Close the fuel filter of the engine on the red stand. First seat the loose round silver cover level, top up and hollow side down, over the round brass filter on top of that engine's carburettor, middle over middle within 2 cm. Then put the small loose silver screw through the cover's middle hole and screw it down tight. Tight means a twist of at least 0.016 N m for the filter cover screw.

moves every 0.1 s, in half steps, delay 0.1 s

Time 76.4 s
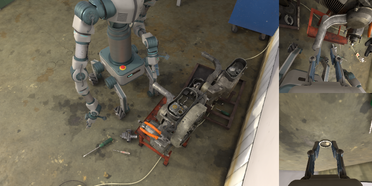C555 R400867439460591497508500400036e409740458 L525771480517588456458466416030e493741579

hold
hold
hold
hold
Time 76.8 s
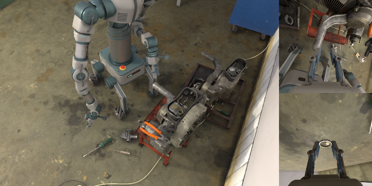C555 R401867439460592497508500400036e409740458 L525771480518588456458467416030e489739578

R500486500
R502474500
R508458499503498496500
R514444498505498493500
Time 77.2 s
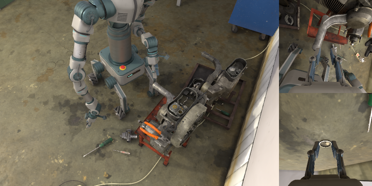C555 R401863439460592496509500400036e405738457 L525771480518588456458467415030e489739578

R527428494508496487500
R542418492513494480500
R554410490516492474500
R565408488519490470500
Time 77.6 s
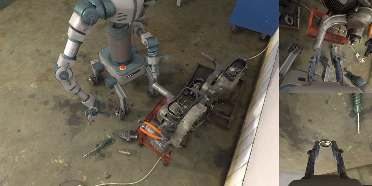C555 R408848437471596501513505401036e391727449 L525771480518588456458467415030e489739578

R571408487521488467500
R573410487523488467500 L500496502500500500504
R573410487521488467500 L498496498496500501500
R575408485522488465500 L497494493491500505508
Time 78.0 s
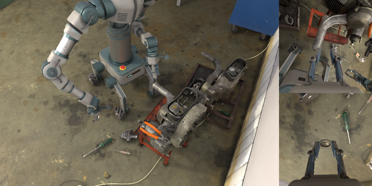C555 R423828434493599514524515404036e382712440 L525771480518588456458466416033e489739578

R575406485522488465500 L496492489485502508500
R575408487522488465500 L492490485480502511503
R575412489522488465500 L489488478472502514500
R576416491522488465500 L488488474467502517504
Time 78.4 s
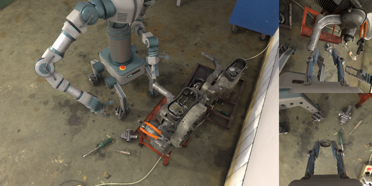C555 R439809432516594529538522410036e378702435 L524770477512583445460453421041e490739581

R579426500524486465500 L486486472465502519500
R582436506522486463500 L486486472463502519504
R583446515522488463500 L486486472461502518500
R584452521524488463500 L486486472461504518503
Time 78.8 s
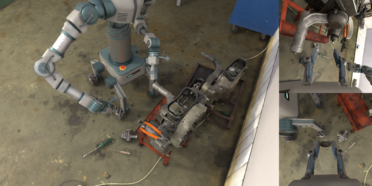C555 R455795432535581546553524418036e379701433 L521768470501567425467430437050e494739586

R583456525524486463500 L486484472463504519500
R585458525522486463500 L486484472465502519500
R583458525522488463500 L488488476469502516500
R581460527524488463500 L493490483474502512500
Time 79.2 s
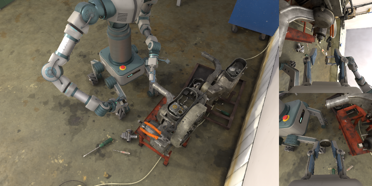C555 R474786437549560563567521429036e386709433 L517765463491544411477412459053e503741591

R581460527524486463500 L496492489480502509500
R583458527522486463500 L497492493487502506500
R581458527522488465500 L499494496493500503500
R577458524521488467500
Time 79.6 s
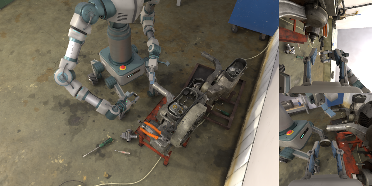C555 R491777442555533577578512439036e399720435 L517764461488532406482406470053e512742592

R567464522519488470500
R556470519514490474500e564524504
R538478514511494481500
R525486510508498489500
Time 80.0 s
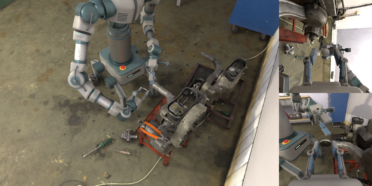C555 R505771446553511584584502446036e414727436 L516764461488532406482406471053e512742592

R511492506
hold
R500496502
L500498502
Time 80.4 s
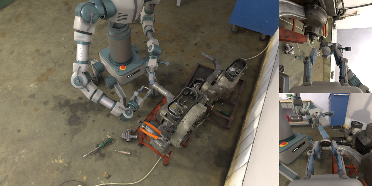C555 R507770447553507584585500447036e417729437 L516764461488532406482406471053e512742592

hold
R500498502500498500500
hold
L499496504
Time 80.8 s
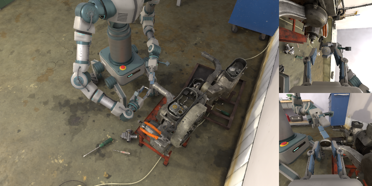C555 R507770447552507585585500447036e417729436 L516764461488532406482406471053e512742592

R500496502
hold
hold
L497500495498500500497
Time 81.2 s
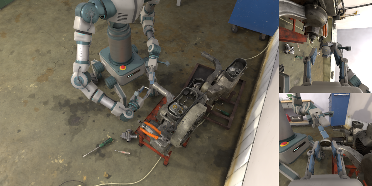C555 R507770447552507585585500447036e418729436 L516764461488532406482406471053e512742592

L492502489498500500495
L487504478
L484506471498500502500
L482506471
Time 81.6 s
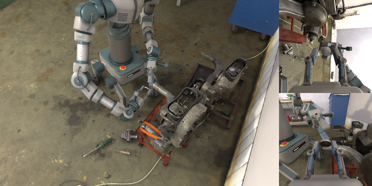C555 R507770447552507585585500447036e418729436 L514765457488531406482406472048e511743589

L484506475500502502500
L487504482
L492502489
L495500493
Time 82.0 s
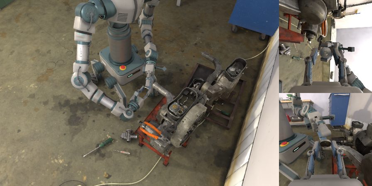C555 R507770447552507585585500447036e418729436 L511767452487530406483406472048e509745584

L497500495
hold
hold
hold
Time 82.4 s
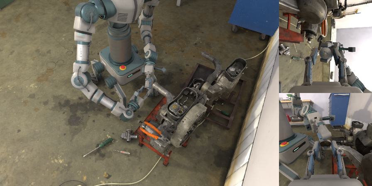C555 R507770447552507585585500447036e418729436 L510767451487530406483406472048e508745582

L500496502498500500485
hold
L500498502500500500500
L500498500500500500493
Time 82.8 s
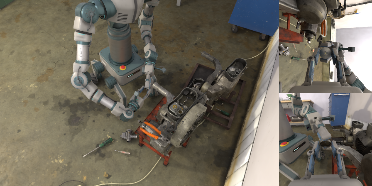C555 R507770447552507585585500447036e418729436 L510767451487530405483405473037e509745583

hold
hold
hold
hold
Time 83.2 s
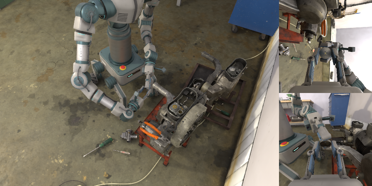C555 R507770447552507585585500447036e418729436 L510767451487530405483405473037e509745583

R500496502500500500515
hold
hold
L502496502
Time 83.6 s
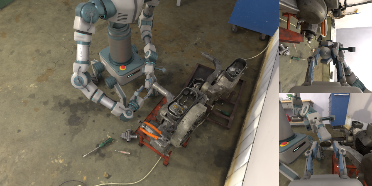C555 R507770447552507585585500447052e418729436 L510767451487530405483405473036e509745583

hold
hold
hold
hold
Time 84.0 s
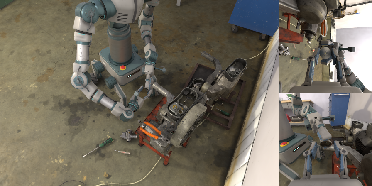C555 R507770447552507585585500447051e417729436 L510767451487530405483405473036e509745583

hold
hold
R501498504
hold
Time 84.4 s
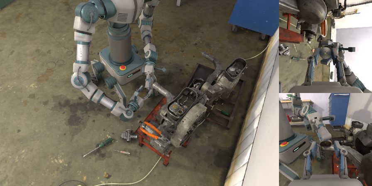C555 R507770447552507585585500447051e418729436 L510767451487530405483405473036e509745583

hold
hold
R496498497
R493500493498500500497
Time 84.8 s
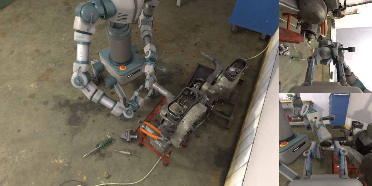C555 R507770447552507585585500447051e418729437 L510767451487530405483405473036e509745583

R488500484496500501500 L502494500502500498500
R485500478493498503493 L506492499505500497500
R478498470487496504500 L515484496509504491500
R473496466481494505496 L523474493514506486500
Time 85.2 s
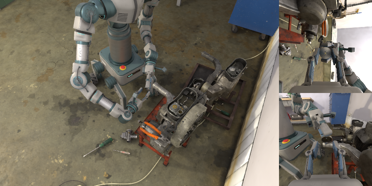C555 R504771443552511585586500448044e417728435 L511766451487533406481407470036e507745582

R471490463475494506500 L532466489523508479500
R469484463470492510497 L543462482531510472500
R469480463466490511500 L547458471533510469500
R469482463464490511496 L548460461535510469500
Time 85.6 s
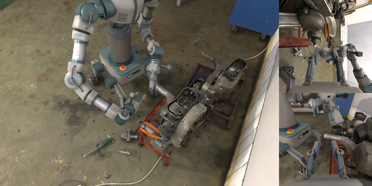C555 R498769435546531584588495453037e412721430 L519759447489551415462418456036e506746573

R467482463466490511500 L546464448537512467500
R468480461466490511500 L544468440537512467500
R470480461466490511500 L542470436537512467500
R471480465466490509500 L541470433535512467500
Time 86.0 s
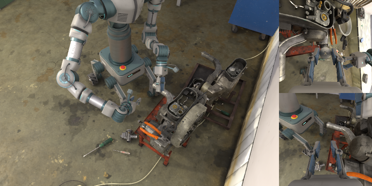C555 R491765426536555575592491462033e406712425 L528753435497574432441444442036e514748547

R474482470472492508500 L541472433535512469500e580458373
R479486477479494507497 L542476436533510471500e584448385
R486490484485494506500 L549484443531508472500
R491492491490496502500 L546492450526508476500
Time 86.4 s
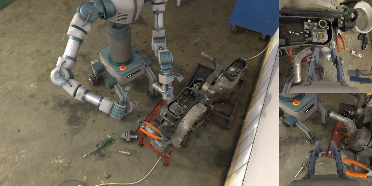C555 R485763420529570565594490469030e402705422 L537748421512588453426476437036e530740520

L538498461521508479500
R500494502498500502500 L533502473517506484500
L525502482510504489500
R500496502500500500500 L516500488505504495500
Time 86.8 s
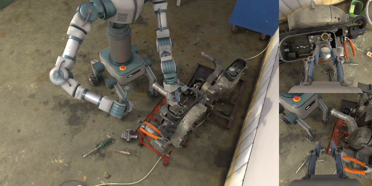C555 R485762419527573563595490470030e401704421 L545749412523592467421498438036e536730506

L507498497
hold
hold
L500504502
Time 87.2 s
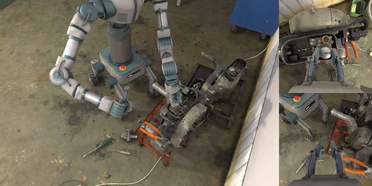C555 R485762419527573563595490470030e401704421 L546749411524592468420500440036e538728504

L500510502
L501518504
L501524506500500498500
L499522506
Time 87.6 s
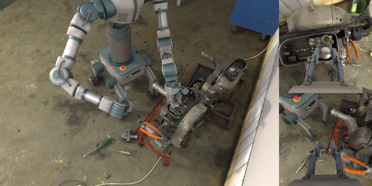C555 R485762419527573563595490470030e401704421 L547753411524592468420500439036e537729505

L499514504
hold
hold
L500496502
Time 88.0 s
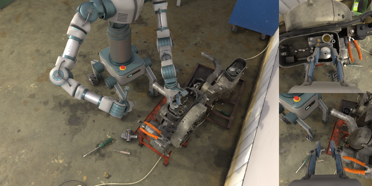C555 R485762419527573563595490470030e401704421 L546756412525592468420500439036e537730506

hold
L500498502
L500500502
L500502502
